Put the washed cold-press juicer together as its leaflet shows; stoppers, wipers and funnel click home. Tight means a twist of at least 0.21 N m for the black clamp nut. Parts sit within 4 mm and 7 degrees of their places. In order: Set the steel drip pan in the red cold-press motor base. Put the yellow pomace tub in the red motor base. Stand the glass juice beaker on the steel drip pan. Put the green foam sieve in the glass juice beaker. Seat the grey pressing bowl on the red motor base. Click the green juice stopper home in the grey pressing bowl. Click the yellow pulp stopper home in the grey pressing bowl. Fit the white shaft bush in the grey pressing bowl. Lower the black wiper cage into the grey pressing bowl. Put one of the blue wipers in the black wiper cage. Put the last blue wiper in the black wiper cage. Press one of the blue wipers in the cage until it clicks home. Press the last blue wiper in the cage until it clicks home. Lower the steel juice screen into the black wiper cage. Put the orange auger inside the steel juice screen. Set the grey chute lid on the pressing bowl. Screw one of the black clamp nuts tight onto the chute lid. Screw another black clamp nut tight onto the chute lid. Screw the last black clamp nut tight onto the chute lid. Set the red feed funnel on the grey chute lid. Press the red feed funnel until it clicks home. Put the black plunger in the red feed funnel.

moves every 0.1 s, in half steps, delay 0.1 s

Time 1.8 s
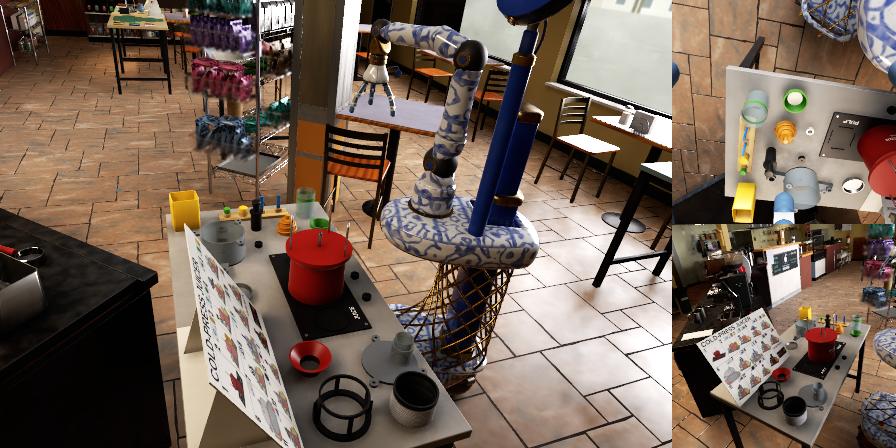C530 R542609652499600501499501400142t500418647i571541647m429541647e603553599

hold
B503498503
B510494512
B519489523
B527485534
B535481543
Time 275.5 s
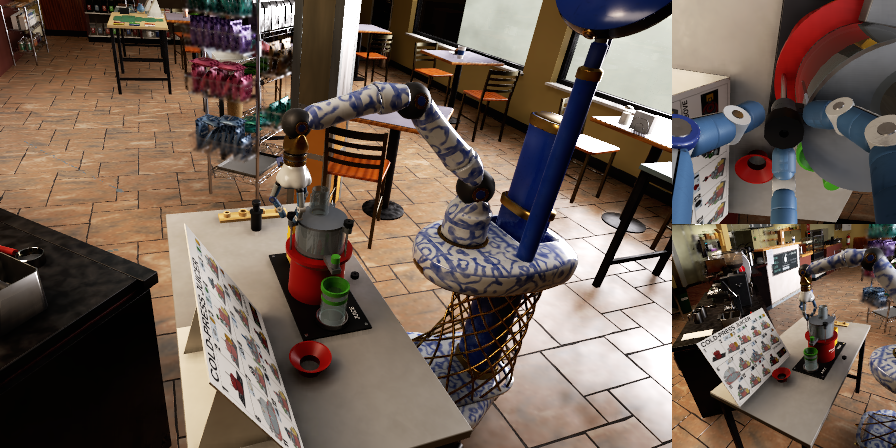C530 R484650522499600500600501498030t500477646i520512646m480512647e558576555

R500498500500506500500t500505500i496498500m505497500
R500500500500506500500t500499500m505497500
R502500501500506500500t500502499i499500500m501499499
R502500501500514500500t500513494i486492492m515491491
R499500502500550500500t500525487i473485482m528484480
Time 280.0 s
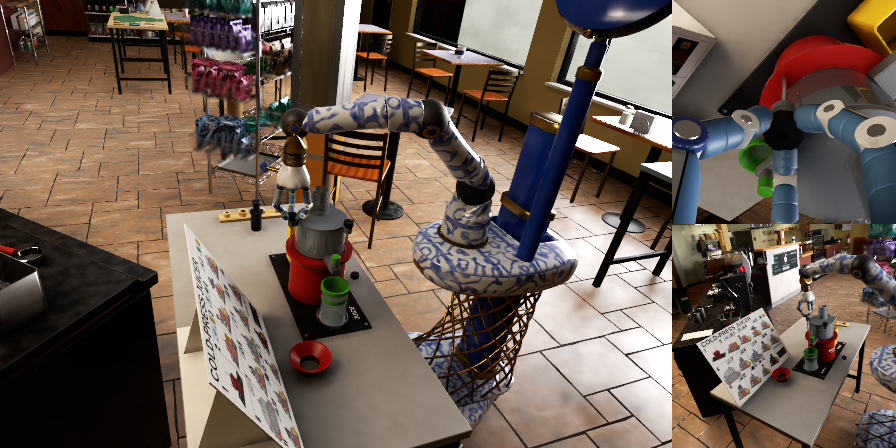C530 R484651522499600500585501553019t500483646i515507645m485510646e565580527

R500496500502504501500i463490474m532472469
hold
hold
hold
hold
hold
Ri463491474
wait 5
R500496500500500500500t500515493i480493489m519485487
R500496500500490500500t500499500i499500500m501500500
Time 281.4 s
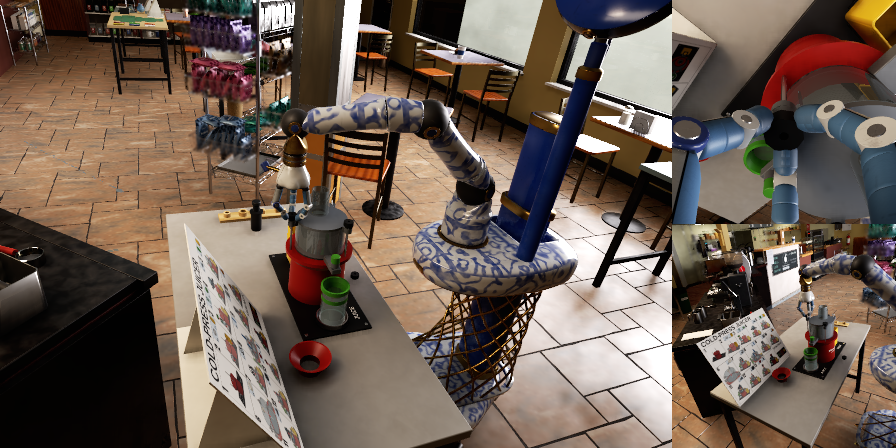C530 R484651523499600500585501552019t500483645i515508645m484510646e565580527

R500496497503454492500i501500500m499500500
R500498497507414487500t500499500i501501500m499500500
R500500500503396490500t500499499i501500499m499501499
R502500501497394493500t500498499i501500499m499501499
R502498501495394496500t500497499i502500499m499502499
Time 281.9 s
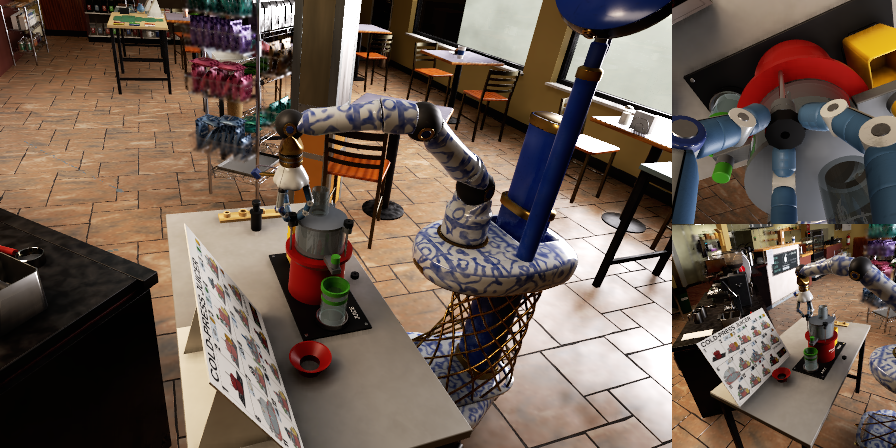C530 R484650522504600504545494589025t500480646i518510646m481511647e562582529

R500500500494394495500t500498500m499501500e499496512
R500500500494394495500t500499500i501500500
R498500499494392495500i500501500m499500500
R502498501494392495500t500499501i501501501
R502500501494394495500i501502501m499500500
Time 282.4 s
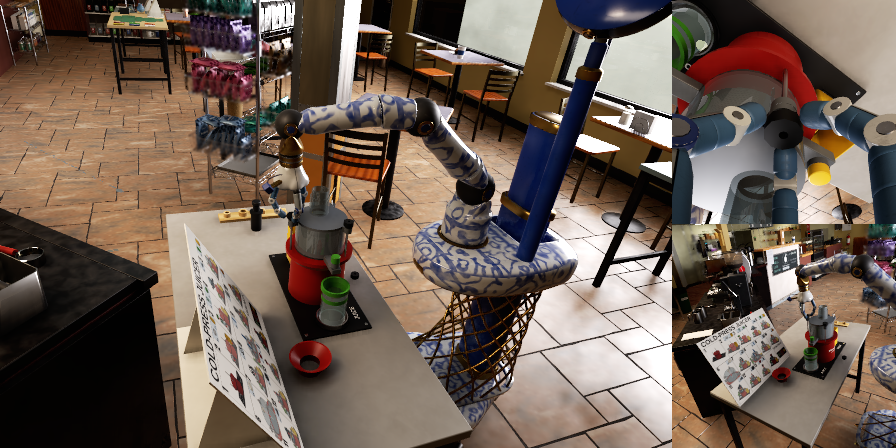C530 R484650522504600504439499579029t500478645i519510645m480512646e561580534

R500500500495394496500t500499501
R500498500495392496500i501501501
R500498500492394501500t500499500m499500500
R502500501490400507500
R502498501493438507500
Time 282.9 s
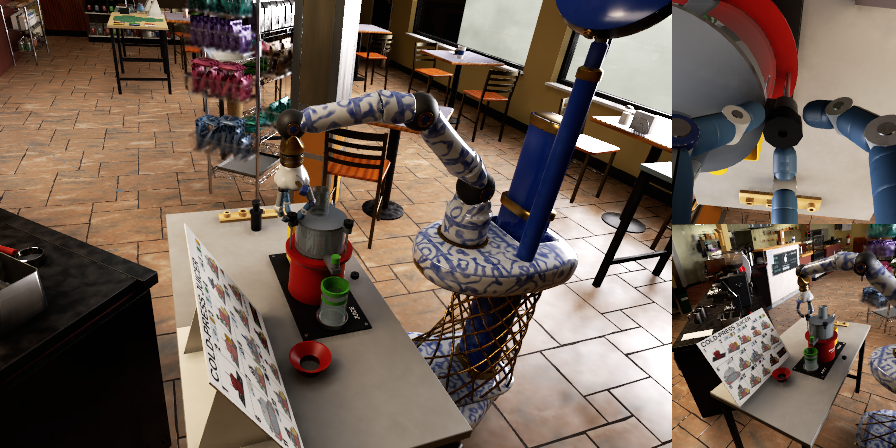C530 R484650522502600503400502500032t500476646i521512646m480512646e561578539

R500498500496478502500
hold
hold
R502500501
hold
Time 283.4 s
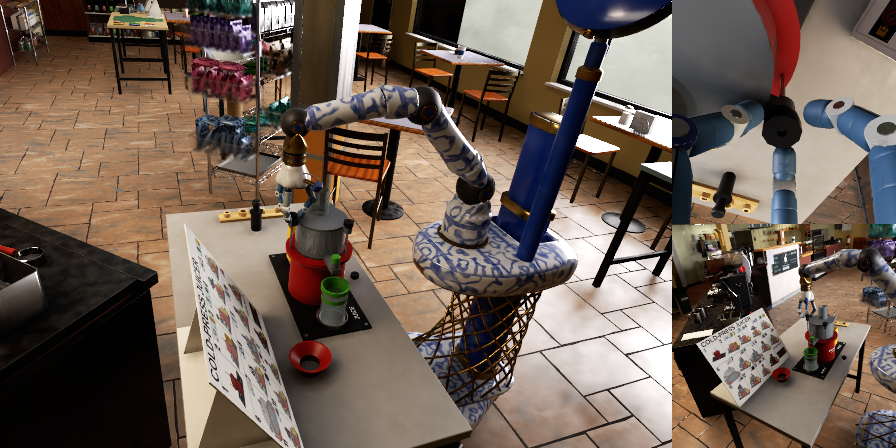C530 R484650522499600500404499472033t500476646i521512647m479513646e563575541

Rt500504500i495498500m503498500
hold
Rt500504500i495497500m504498500
Rt500504500i495497500m504498500
Rt500499500i499499500m504498500
Rt500505498i493495496m506496497
Rt500517492i478487486m520488488
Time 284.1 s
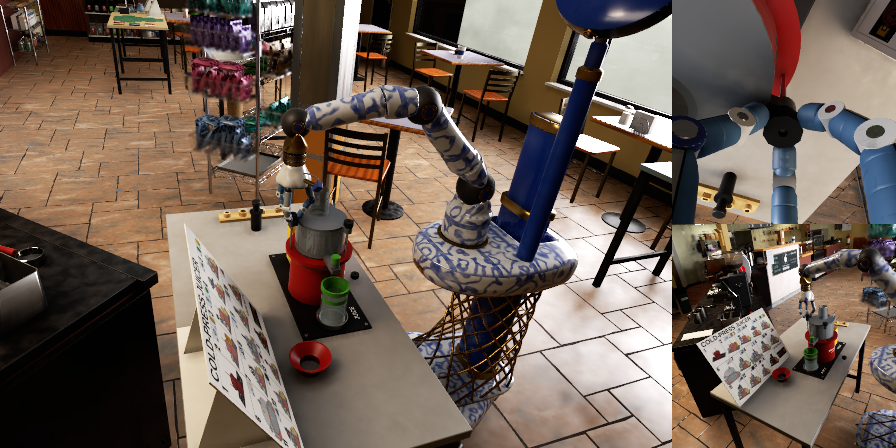C530 R484650522499600500404499472024t500479647i517510647m483510647e563575541

Rt500528484i467481473m531481475
Rt500530482i464479470m534480472
Rt500529482
Ri466479471m532479473
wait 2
R500498500500546500500
R500498500500582500500
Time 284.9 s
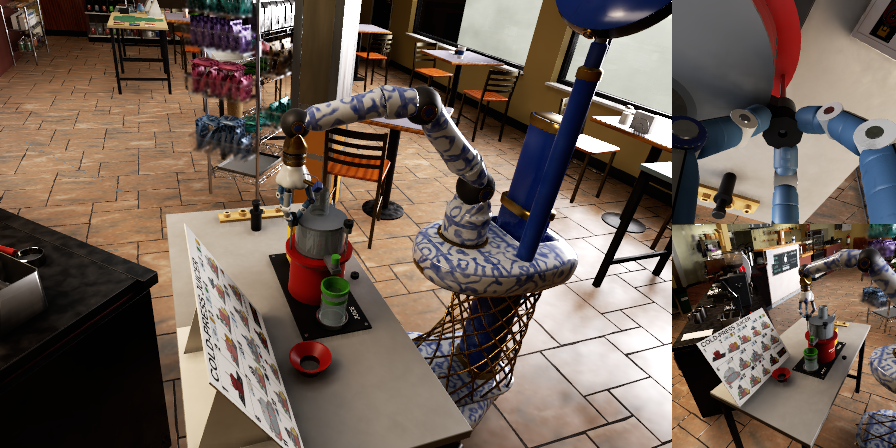C530 R484650522499600500403499477019t500482646i515509646m486510645e563575541

R500498500500560500500m529477474
Ri463483470m527475475
Ri461485470m524474476
hold
R501498496500506503500
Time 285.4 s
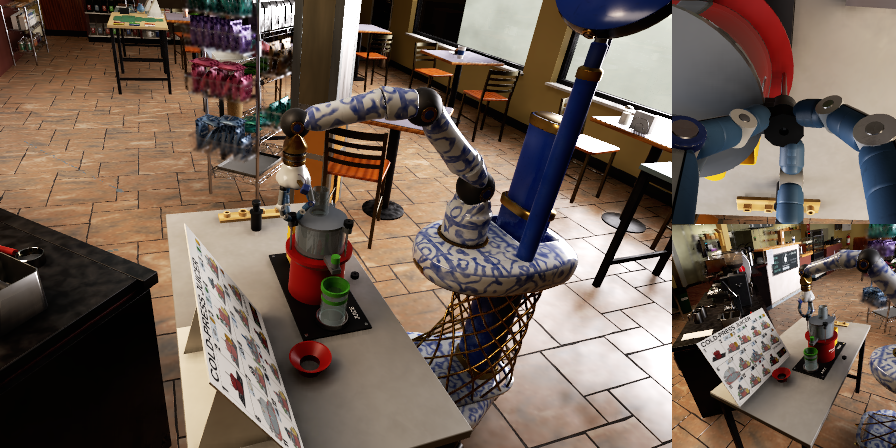C530 R484650523500600500401500511020t500481646i518506646m490513644e563576540

R501498496500524503500i461485470m523473476
R500498497500538500500
R500498497500528500500t501529482i461485470m523471476
hold
Rt501529482i460486470
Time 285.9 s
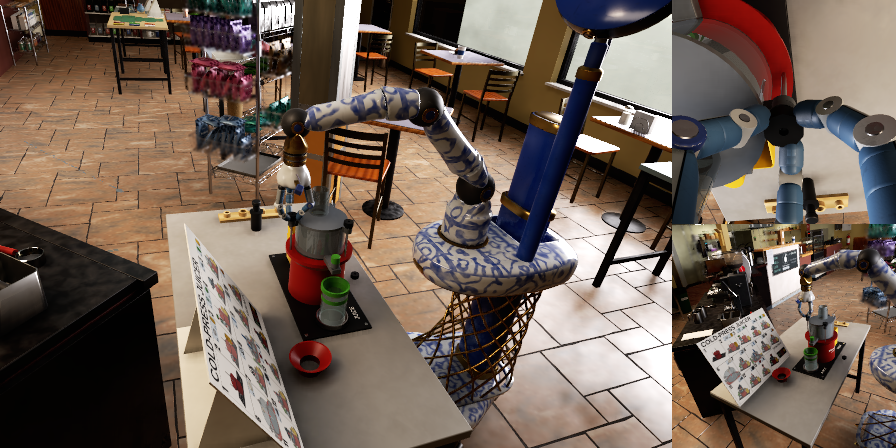C530 R484650523499600500405499530020t500481646i517506646m489512645e563576539

Rt501529482m522470475
Rt501523488i469486480m521477481
R500496497t500508497i488496495m507492496
R500494497t500499500i501500500m500501500
R501494496t500499500m499501500
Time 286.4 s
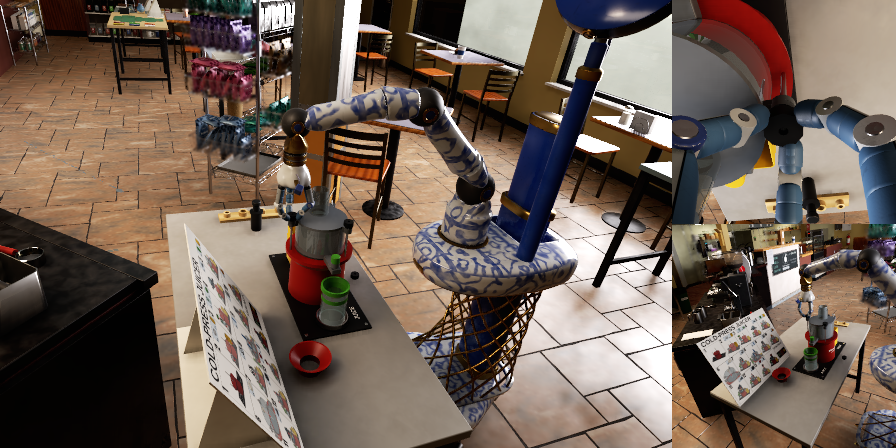C530 R484650523499600500405499530022t500480646i519506647m488513646e563575539

R501490496t500499499i501501499m499500499
R500472497t500499499i501501499m499500499
R502452501t500495499i506504500m495501499
R511436508500498500500t500490501i509507501m488503501
R527426514500492500500i507507501
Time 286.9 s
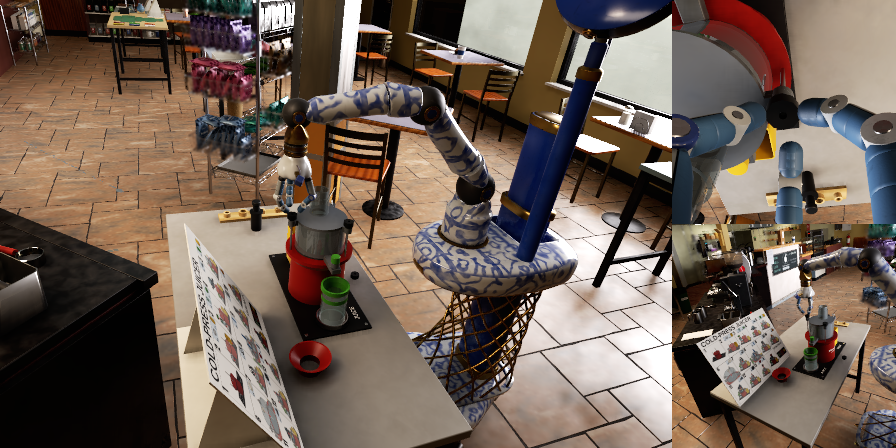C530 R485641523498600500405498530034t500474646i523510646m482515645e565573539

R548426525500482500500m491501501
R569438535497472500500i501503500
R584458541497462500500
R593478545499454502500
R595502546500450503500
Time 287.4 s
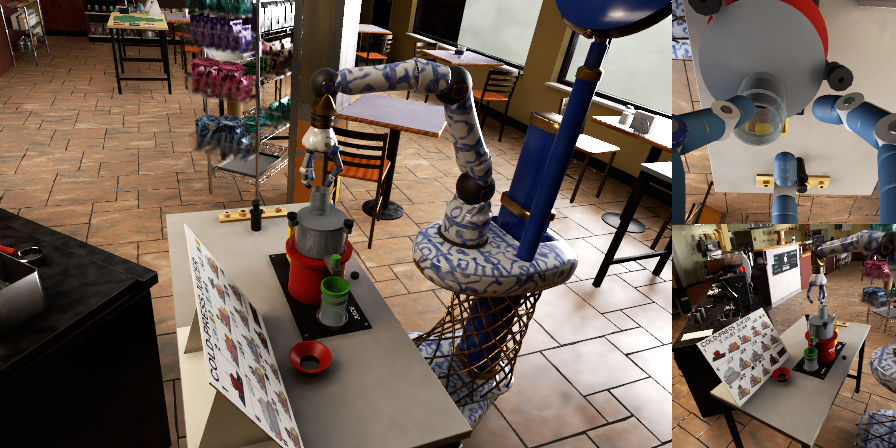C530 R504627532497600498400497501046t500469647i527515647m473516646e586559549

R592522547499448504500
R584542544499452502500
R576558538499460502500
R564574531502468501500
R554584527502476501500
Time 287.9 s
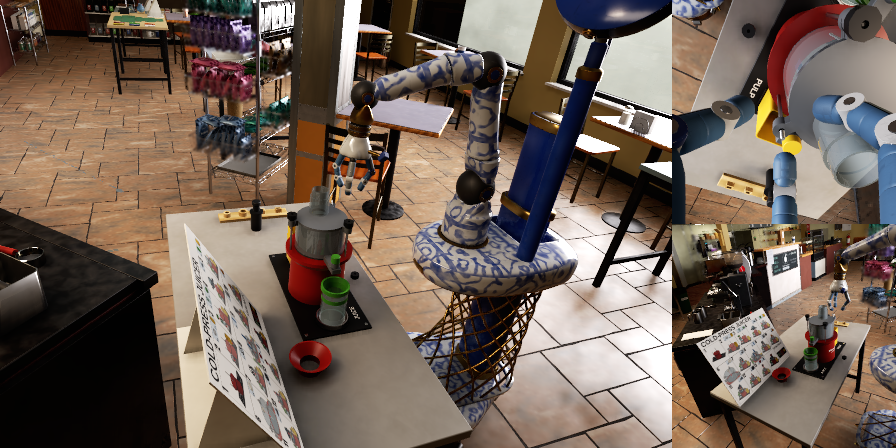C530 R524637543494600495407493464046t500469647i527515647m473516646e604553558

R542592520500484500500
R533598516500490500500
R522600511500494500500
R514602508500496500500
R508602506
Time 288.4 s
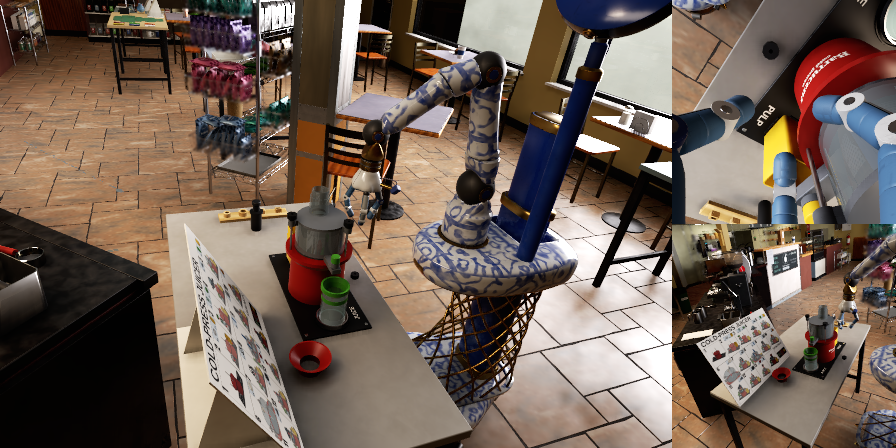C530 R534667548494600495413492452046t500469647i527515647m473516646e600554557

R505600504
R503598500
R500594500
R500592500
R500588500
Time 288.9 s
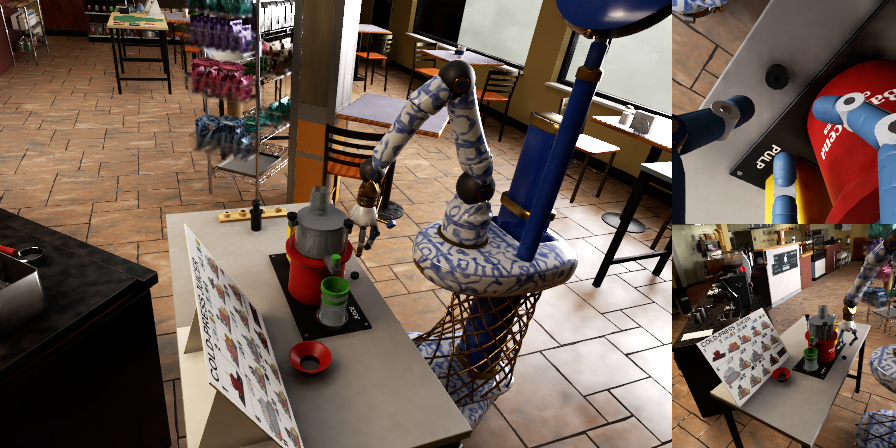C530 R534692548495600495413493452046t500469647i527515647m473516646e583560553

R500572500
R500550500
R500524500
R500506500
hold
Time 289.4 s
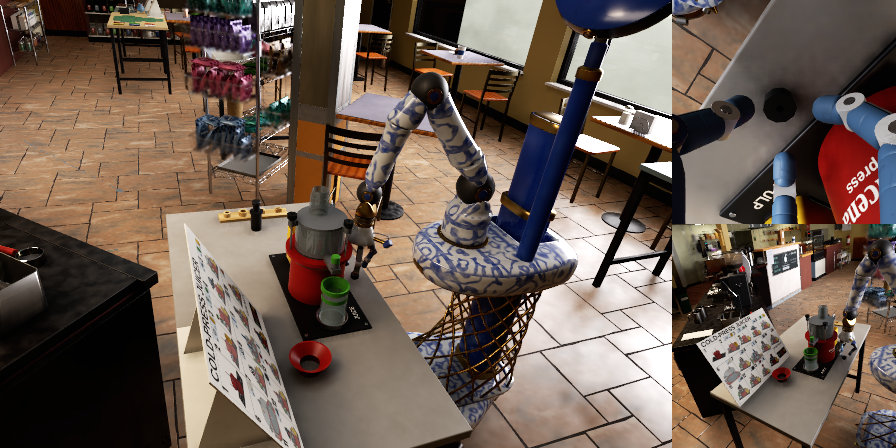C530 R534707548494600495413492452046t500469647i527515647m473516646e568569553

hold
hold
hold
R500502500
hold
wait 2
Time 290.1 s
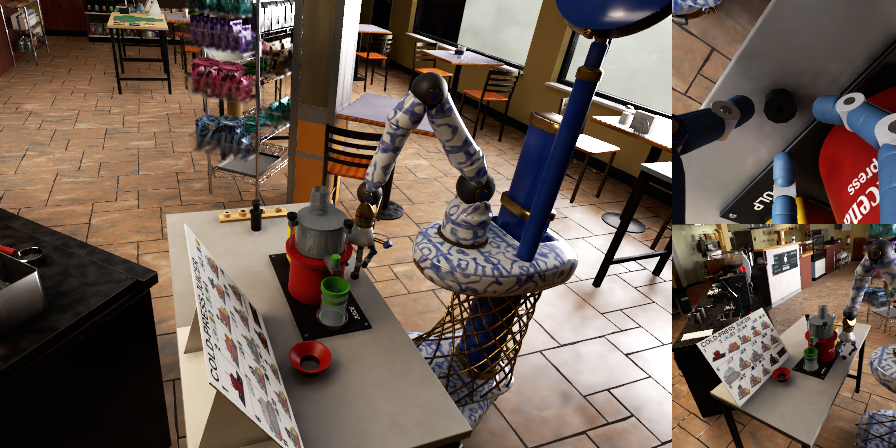C530 R534707548494600495413492452046t500469647i527515647m473516646e568569553

R500516500
R502532501
R500536500
R500532500
R500518500
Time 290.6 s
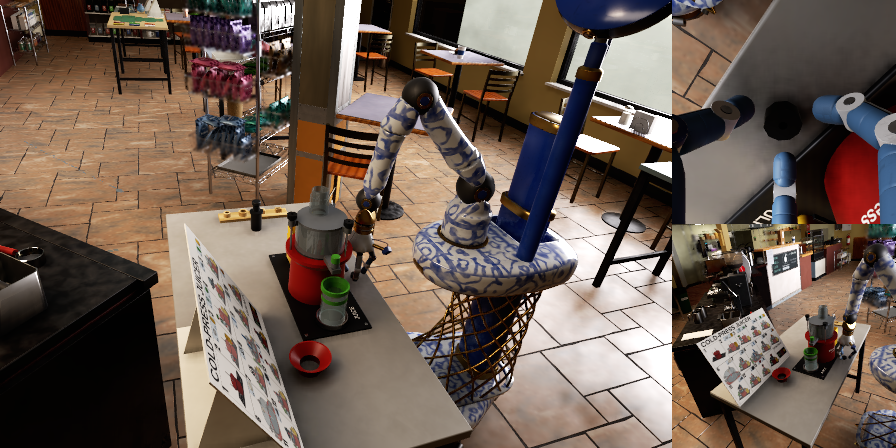C530 R534713548494600495413493452046t500469647i527515647m473516646e563573554

hold
hold
Rt500503500i497498500m501498500
R500500500t500505500i495497500m503497500
Rt500505500
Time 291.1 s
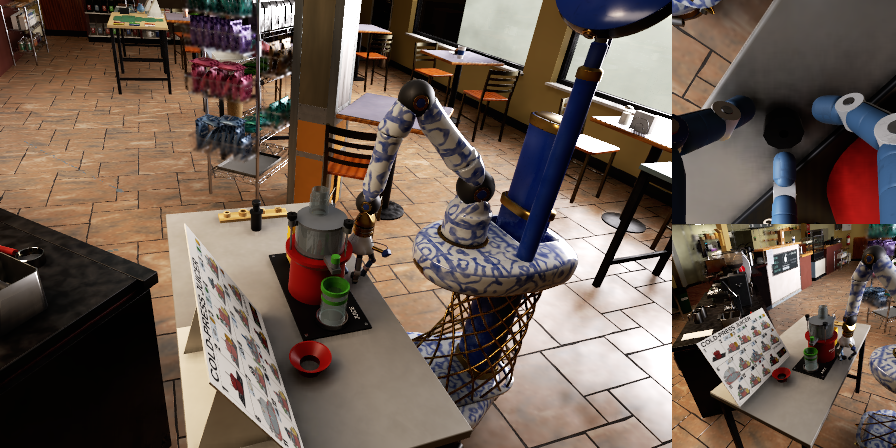C530 R534715548494600495413492452042t500471647i525514647m474515646e560574555

Rt500505500i495497500m504498500
Rt500505500i495497500m504498500
Rt500505500i495497500m504498500
Rt500505500i495497500m504498500
Rt500505500i495497500m504498500
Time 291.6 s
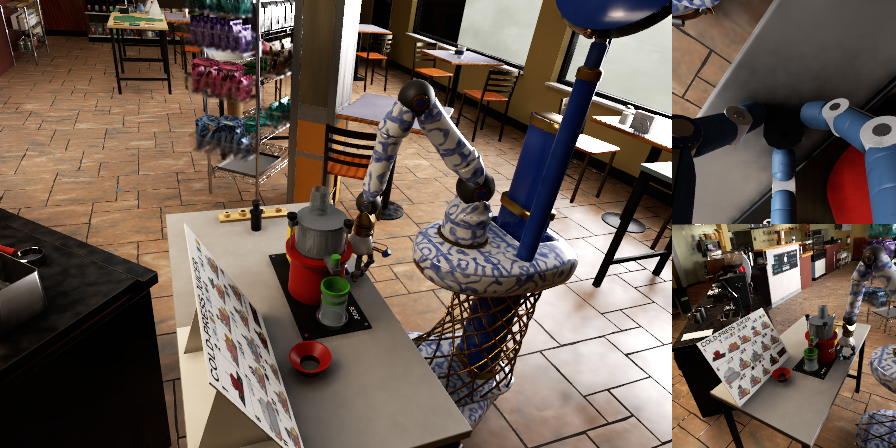C530 R534715548494600495413492452029t500478647i518510647m479512646e560574555

Rt500505500i495497500
Rt500501499i498499499m500499500
Rt500508496i489494494m510494495
Rt500516492i479488487m520488489
R500496500t500522488i474484481m527485483
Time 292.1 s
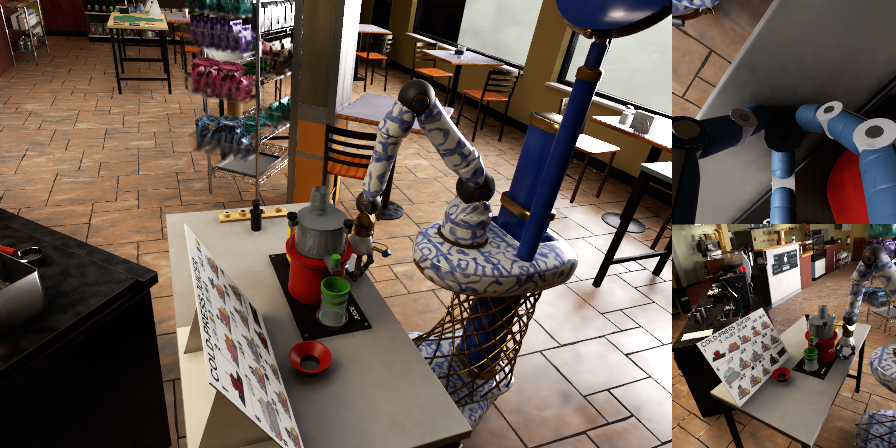C530 R534715548494600495413492452022t500481646i515509647m481510646e560574555

R500478500t500521489i474485482m525486484
R500454500
R502432501
R500416500
R500410500e585452485
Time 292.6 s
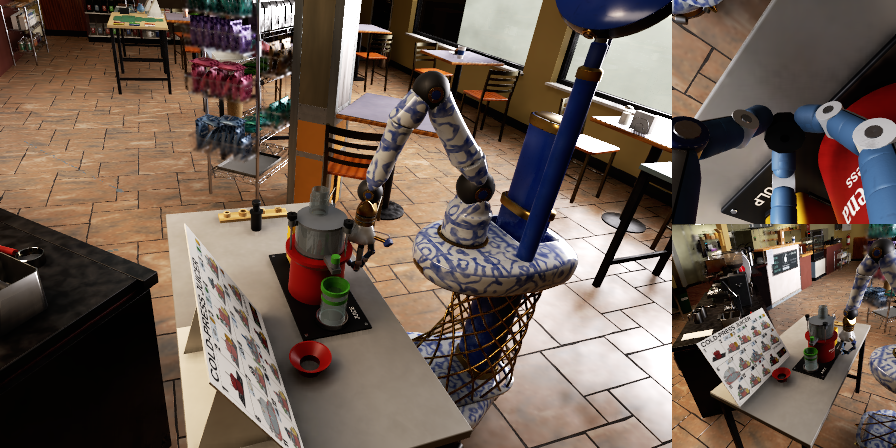C530 R534703548494600495413492452020t500482646i515508646m482510646e569568553

R500408500e585458492
R500406500
R500406500
R500408500
R500408500
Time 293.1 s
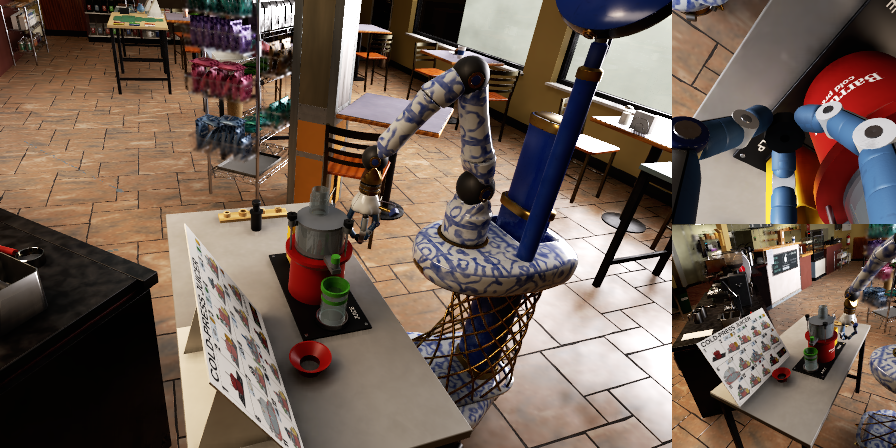C530 R534675548494600495413492452020t500482646i515508646m482510646e596555555

R499408502
R496406499501498498500
R487406501501492498500
R473408503500482500500
R458420504500464500500
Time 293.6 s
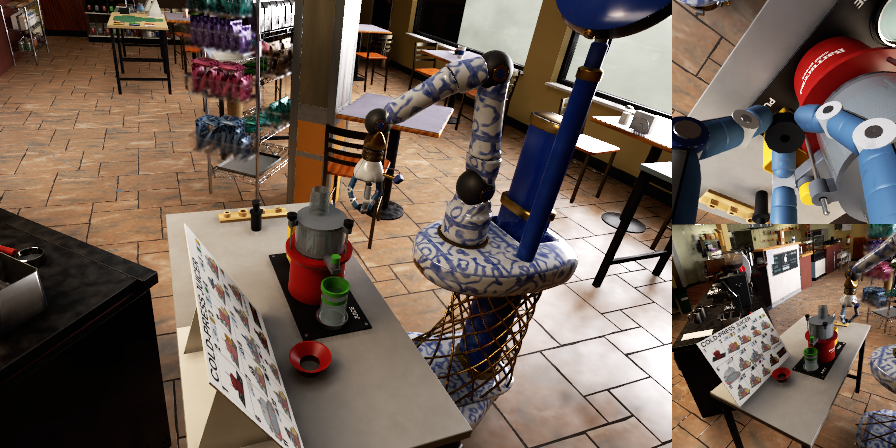C530 R532649549494600494416492446020t500482646i515508646m482510646e609553561

R445438505501448498500
R442462505501438498500
R444480506500436500500
R442496505500438500500
R442510505500442500500
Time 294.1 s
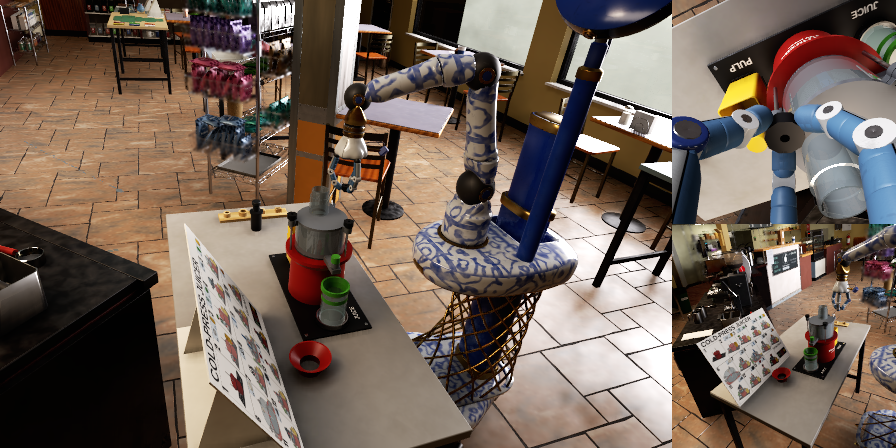C530 R519639550498600493452493413020t500483646i515508646m482510646e600554557

R455526504499460502500
R472536504499478502500
R489524502
hold
hold
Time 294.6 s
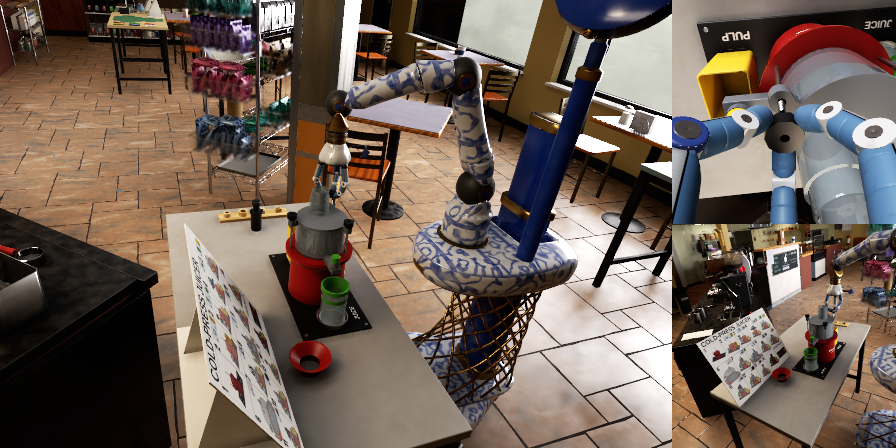C530 R510645551500600493476493403020t500483646i515508646m482510646e588558555

R500500500
R500502500
R504510501503500502500
R506518502506500502500
R504522501
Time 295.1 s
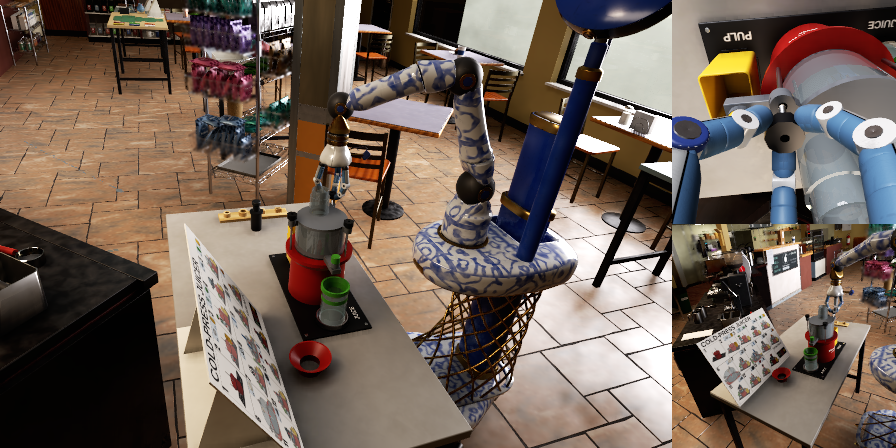C530 R511647551499600495476495403020t500483646i515508646m482510646e588558554

R502522501
R502514501
Rm525487485
R500502500
hold
R500502500500506500500
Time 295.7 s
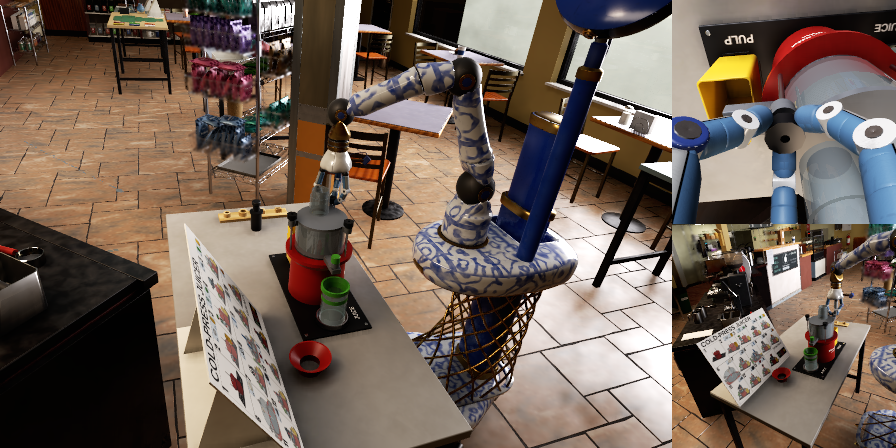C530 R511650551499600495476495403020t500483646i515508646m482510646e588558554

R500502500500540497500
R500502500501576496500
R500502500501592496500
R500502500500590497500t500518490i472491483m522482484
R499502502500556497500m521480484
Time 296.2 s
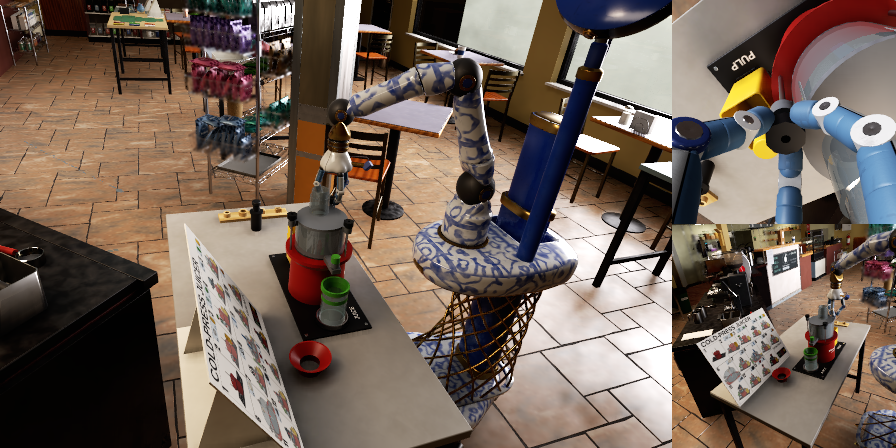C530 R511650551499600496429496430019t500484645i516504646m486515645e588558553

R499502502500520497500i471493483m519479485
R499502502500504500500
Ri470494483m519479485
hold
Rt500514493i479492488m517486490
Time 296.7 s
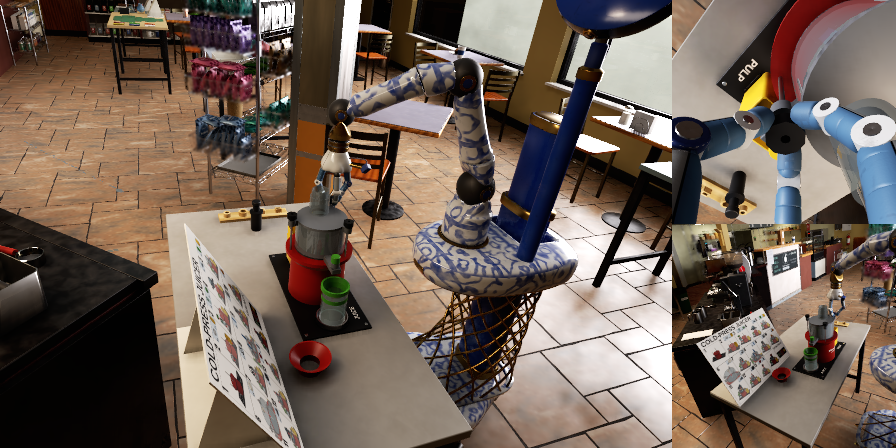C530 R511650551498600495418496443019t500484645i516505646m485513645e588558552

Rt500505498i492498497m506494497
Rt500499500i501500500m500501500
Rt500499500m499501500
Rt500498500i501501500m499501500
Rt500498500i501501500m498501500
Rt500497500i502501500m497501500
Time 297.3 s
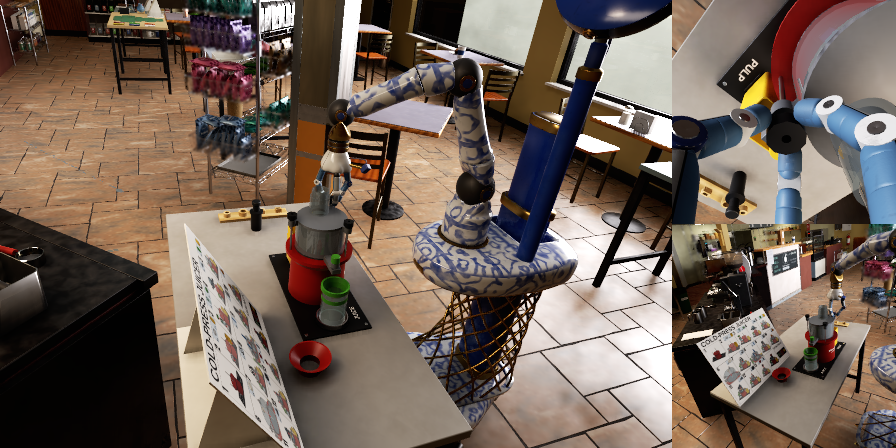C530 R511651551498600495418496443025t500481646i519506646m483515646e588558552

Rm498501500
Ri501501499m500499500
Rm502499500
R500500500498498499500t500499500i501503500m500498500
R499500502494484498500t500498501i501504501m498498501
R496498502488468496500i501504501m497498501
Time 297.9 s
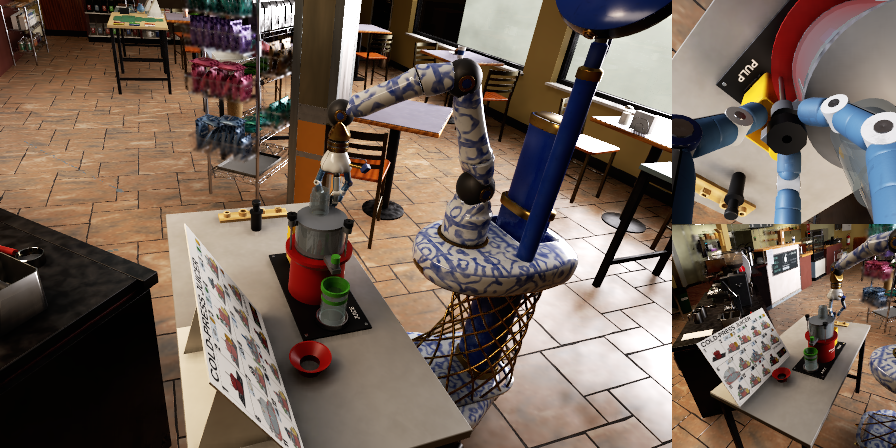C530 R511651551499600494419496441029t500478646i521508646m482514646e587558553

R495498504477450494500t500498501
R495500504473434490500t500499500
R495500504472428484500i500501500
R494502501473430483500
R494502501479438485500m499500500
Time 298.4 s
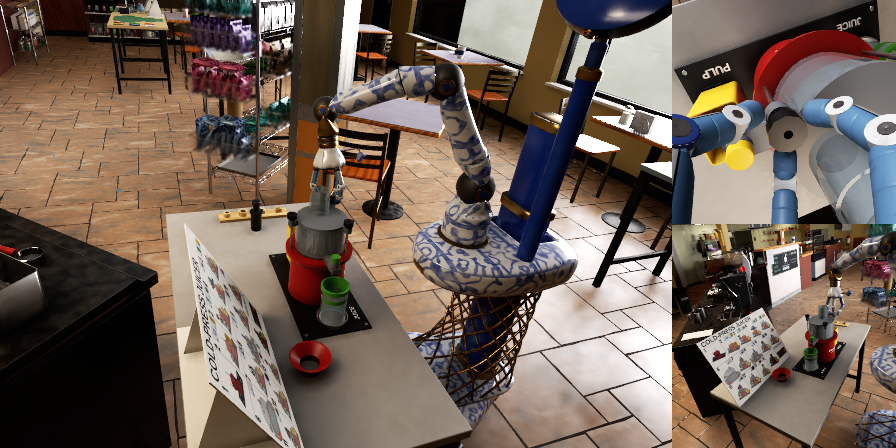C530 R511650551517596478461486409032t500476647i521512647m480513646e578562556

R497502500485450487500
R498502499493466490500
R498504499498482496500
hold
Rm499500501
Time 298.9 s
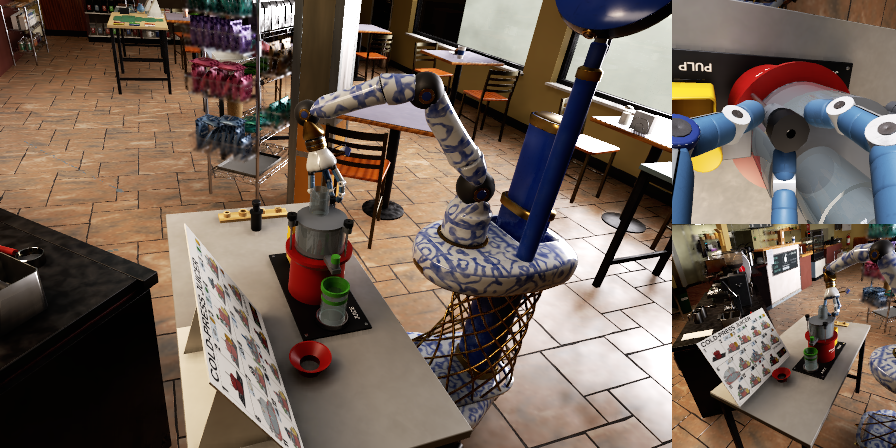C530 R510651551534592478492479402032t500476647i521512647m480512646e566569558

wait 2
Rt500505500i496498500m503498501
R500500500500502500500
R500500500500504500500t500505500i495498500m504498500
R500500500500508500500t500501500i500500499m505497500
R502500501500526500500t500503499i496498499m503498499
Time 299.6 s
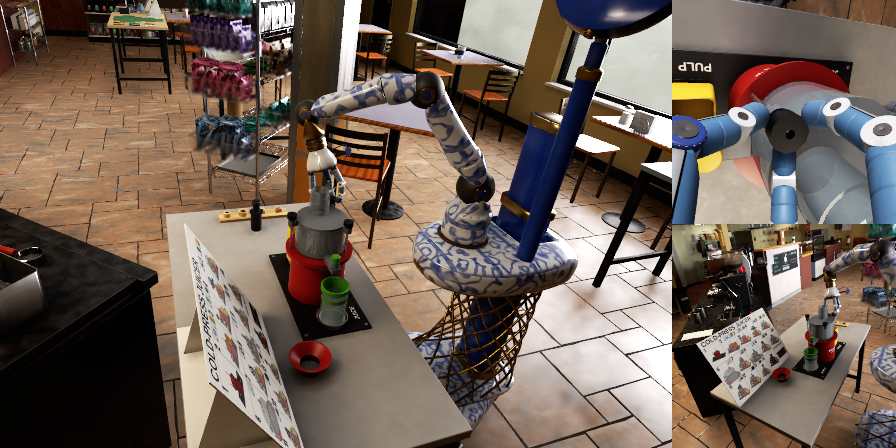C530 R510651551533592477491479403026t500480647i519511647m483510647e567569558

R502500501500548500500t500508496i490494495m509495495
R505500504500574500500t500511495i485493493m511493493e534476500
R505498504500596500500i486494494
R505496504500604500500i486495494m511492494
R505496504500604500500t500511495i485494493m512492493
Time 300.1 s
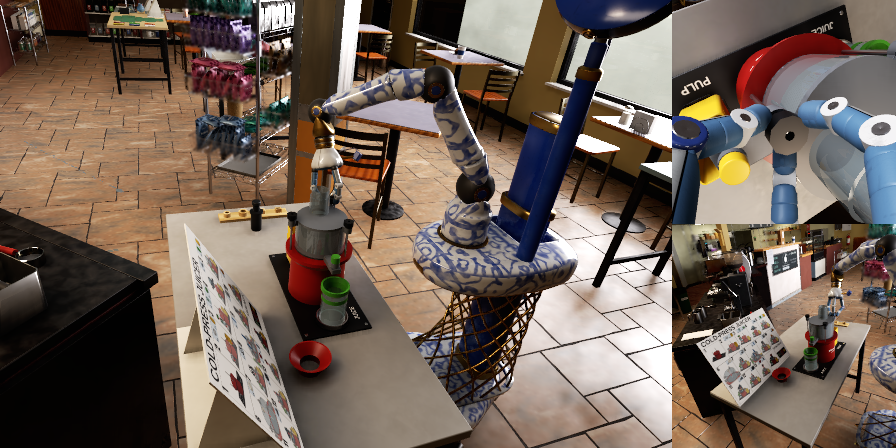C530 R511651551512592462433479428022t500482646i519509646m485509646e578562559

R506496502500604500500t500512494i483493492m514491492
R506496499500604500500t500513494i482493491
R506496499500606500500i483493492m515491492
R506496499500604500500
R504496498500596500500
